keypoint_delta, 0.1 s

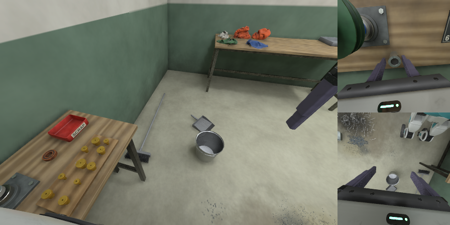R 361 221 180, 0 100 0, -98 0 21, 128. L -715 492 55, -10 99 1, -20 -1 -98, 58. Base. Camera 546, 0 70 72, 100 0 0

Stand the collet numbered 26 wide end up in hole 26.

R500500500 L500499500508501539492500461 B500500500
